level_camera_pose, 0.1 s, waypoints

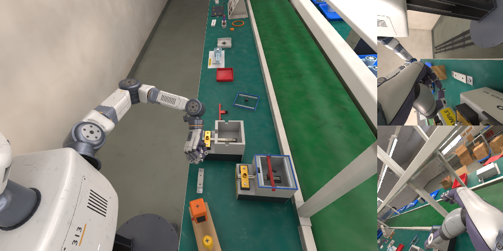R 138 387 -14, 11 16 98, 99 -7 -10, 96, tips 15 -12 123, 21 106 124, 4 106 125, -13 107 122, -28 104 102. L -26 685 374, 48 73 -49, 72 0 69, 0, tips 17 -35 107, 19 -54 108, 6 -44 66, -10 -42 59, -22 -41 53. Camera 774, -9 76 64, 99 12 0
R535597246511516598599493490096t500500500i500500500m500500500r500500500l500500500 L493671343548573451572500569000t500500500i500500500m500500500r500500500l500500500

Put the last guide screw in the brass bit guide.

L499663364546573450573500568001t501495497i501504498m500500499r500499499l500500499
